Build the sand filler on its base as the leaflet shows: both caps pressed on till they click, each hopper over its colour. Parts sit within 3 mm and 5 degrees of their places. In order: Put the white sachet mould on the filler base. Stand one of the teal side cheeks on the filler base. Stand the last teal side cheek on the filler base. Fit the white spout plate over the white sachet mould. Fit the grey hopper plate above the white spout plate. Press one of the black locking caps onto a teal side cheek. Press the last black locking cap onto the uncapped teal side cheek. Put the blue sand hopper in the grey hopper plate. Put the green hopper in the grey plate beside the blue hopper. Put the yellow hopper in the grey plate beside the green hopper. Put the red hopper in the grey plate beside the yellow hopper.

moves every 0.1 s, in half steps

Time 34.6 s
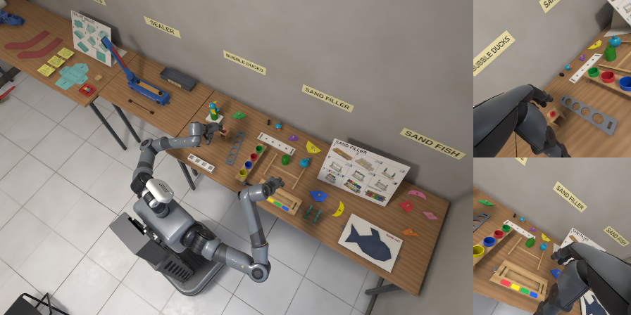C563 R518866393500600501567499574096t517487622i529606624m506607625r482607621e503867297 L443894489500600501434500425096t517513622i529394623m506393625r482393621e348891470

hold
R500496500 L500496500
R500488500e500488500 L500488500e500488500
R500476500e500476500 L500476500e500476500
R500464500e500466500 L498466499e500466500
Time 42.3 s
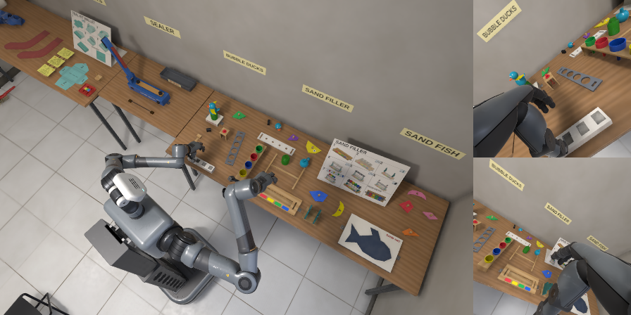C563 R505819379500600501567499574096t517487622i529606623m506607625r482607621e490821283 L415917472500600500447500415066t517495623i527412625m506412625r487460567e312867434

L502564504
L500544500
L498524499
L498510499
L500504500
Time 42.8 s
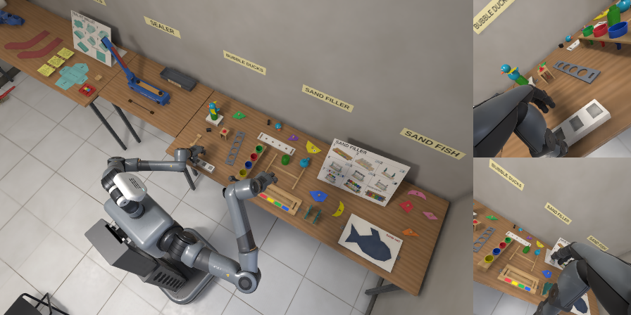C563 R505819379500600501567499574096t517487622i529606623m506607625r482607621e490821283 L415929472499600500448500415066t517495623i527412625m506412625r487460567e314871432

hold
hold
L500500500
hold
L500502500t500495500i500502500m500503500
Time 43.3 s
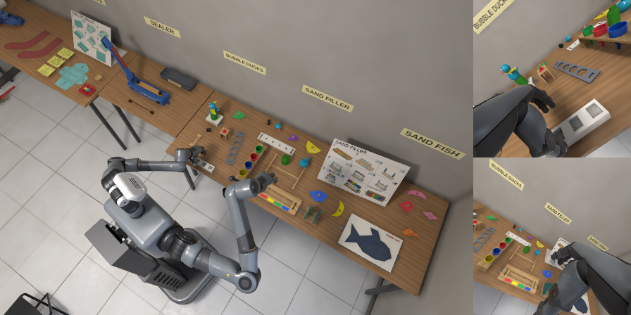C563 R506819379500600501567499574096t517487622i529606623m506607625r482607621e490821283 L415930472499600500448500415066t517494623i527412625m506412625r487460567e314871431

L503516497t500493500i500504500m500505500
L504530493t500493500i500504500m500505500e504506495
L502542491500502500500t500495500i500504500m500505500e505508494
L504546493500502497500t500496500i500504500m500505500e506512490
L502542494t500496500i500505500m500505500
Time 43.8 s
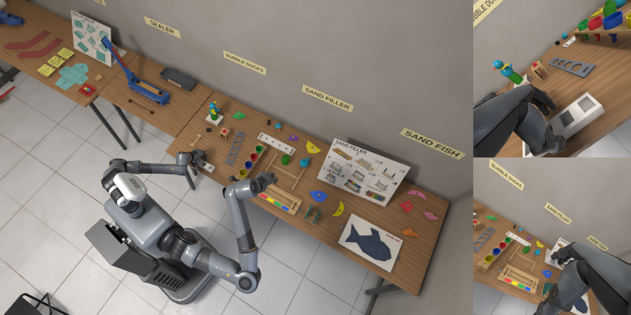C563 R506819379500600501567499574096t517487622i529606623m506607625r482607621e490821283 L416939470500600500447500415050t517486623i527418625m506420625r487460567e315873430

L500532497t500496500i500505500m500505500
L500516500i500505500m500505500
Lt500497500i500505500m500505500
Lt499497500i500505500m500505500
Lt499497500i499506500m500505500
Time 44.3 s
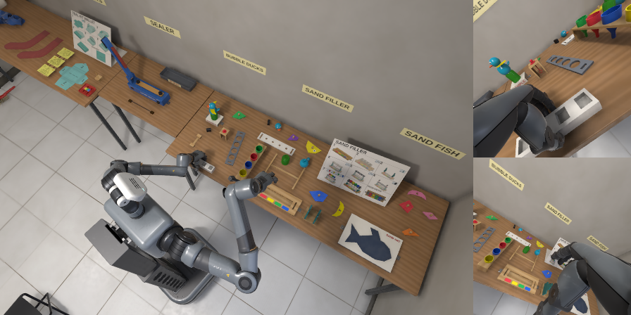C563 R506819379500600501567499574096t517487622i529606623m506607625r482607621e490821283 L416942470500600500447500415038t517481623i526426625m506427625r487460567e316874429

Lt500501500i499506500m500501500
Lt501500500i500501500m500501500
Lt501488498i500504498m500505498r500500499
Lt502476495i499509497m500511496r500500497
Lt502470492i499514497m500514495
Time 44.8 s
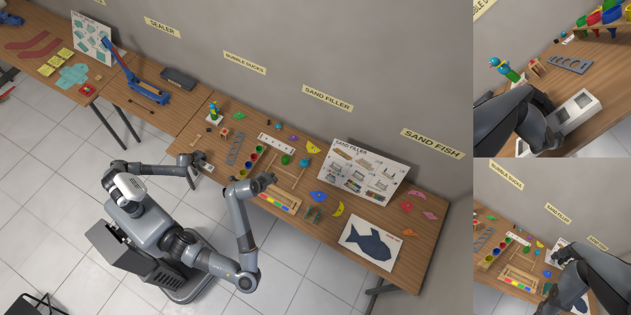C563 R506819379500600501567499574096t517487622i529606623m506607625r482607621e490821283 L416942470500600500447500415035t517480623i526429624m506429624r487460565e316874429

Lt502472492r500500497
Lm500514495r500500497
Lt503472492i499514496r500500497
L500496500m500515495r500500497
L500482500
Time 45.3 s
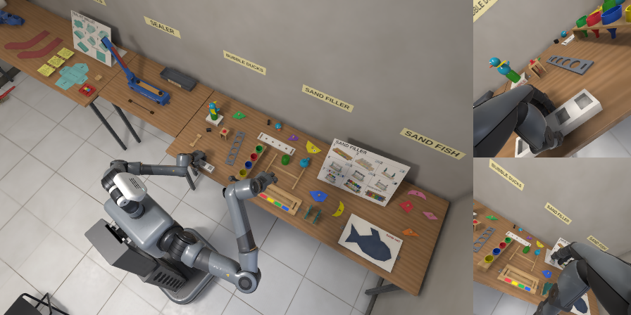C563 R506819379500600501567499574096t517487622i529606623m506607625r482607621e490821283 L416942470501600500447500415034t516479623i526429624m506429624r487460561e316874429

L500462500r500499497
L498436499500502500500
L501414493500506500500
L502406480499520502500m500514495r500499499
L505410464500536503500e473448534
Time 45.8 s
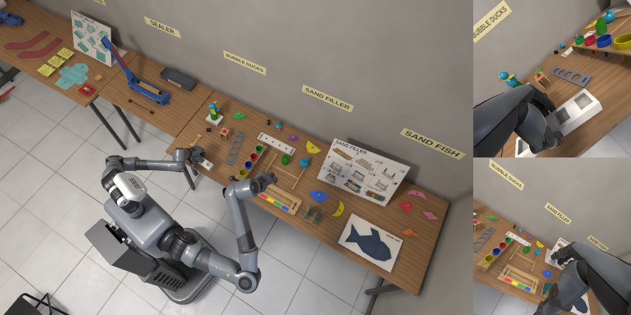C563 R506819379500600501567499574096t517487622i529606623m506607625r482607621e490821283 L416924469500600500441500419034t516479623i526429624m506429624r487459558e312868433

L507430453500552500500
L509454444500560500500
L507476440500564500500
L507488440498564499500
L507494440497564500500
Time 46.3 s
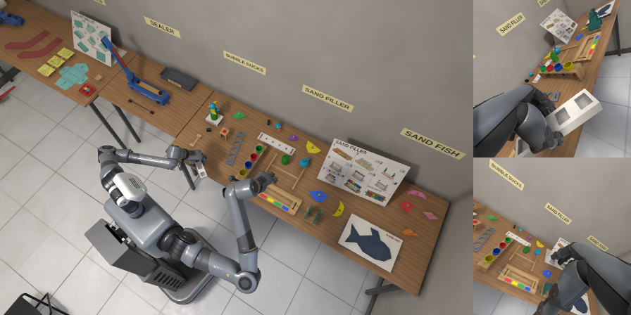C563 R506819379500600501567499574096t517487622i529606623m506607625r482607621e490821283 L418913453500600500406500466034t516479623i526429624m506429624r487458557e306855440

L509496441497564500500
L509496441498564499500
L509496441498564499500
L507496440500564500500
L507496440500564500500
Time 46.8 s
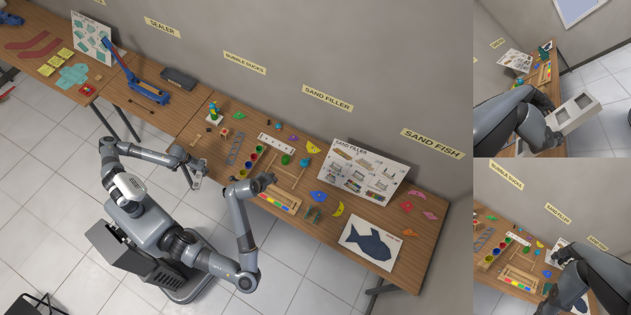C563 R506819379500600501567499574096t517487622i529606623m506607625r482607621e490821283 L420912438499600500402499519034t516479623i526429624m506429624r487458557e310845448

L509496441498566499500
L510496443497566500500
L509494441499564502500
L510494440500564500500
L509496441500564500500
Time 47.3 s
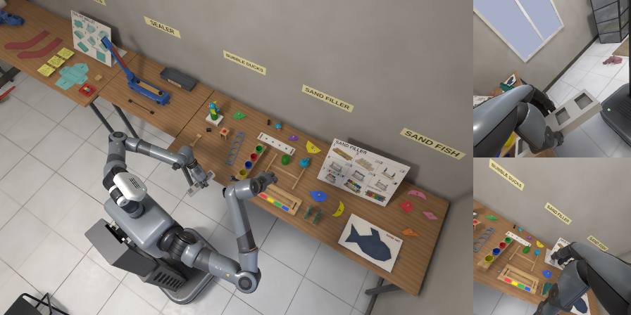C563 R506819379500600501567499574096t517487622i529606623m506607625r482607621e490821283 L423911421499600501435499576034t516479623i526429624m506429624r487458557e322844453

L509496441499564502500
L509494441500564500500
L509494441500564500500
L509494441500564500500
L509494441500562500500e581508499
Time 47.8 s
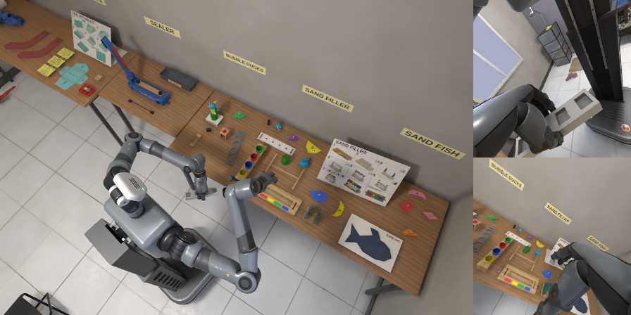C563 R506819379500600501567499574096t517487622i529606623m506607625r482607621e490821283 L426909405499600501490499599034t516479623i526429624m506429624r487458557e341848455

L508496446500558500500e578504496
L507496453500550500500
L503496466499536502500
L501498480499522502500
L501498490500510500500
